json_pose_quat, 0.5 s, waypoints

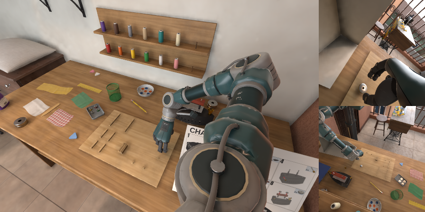R 260 -421 62, -1 1 -100, -11 99 1, 38, tips 15 20 125, 24 73 126, 6 73 125, -10 40 66, -21 39 59. Base. Head -60 45. Camera 92 -77 704, 36 -61 -71, -86 -51 0
{"arm": {"position": [0.260, -0.421, 0.062], "rotation": [0.003, 0.054, -0.999, -0.003], "gripper": 0.038, "thumb": [0.015, 0.020, 0.125], "index": [0.024, 0.073, 0.126], "middle": [0.006, 0.073, 0.125], "ring": [-0.010, 0.040, 0.066], "little": [-0.021, 0.039, 0.059]}, "base": [0.000, 0.000, 0.000], "head": [-1.039, 0.779]}

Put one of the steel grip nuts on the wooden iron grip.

{"arm": {"position": [0.260, -0.423, 0.025], "rotation": [0.003, 0.055, -0.998, -0.002], "index": [0.023, 0.072, 0.125], "ring": [-0.010, 0.041, 0.066]}}
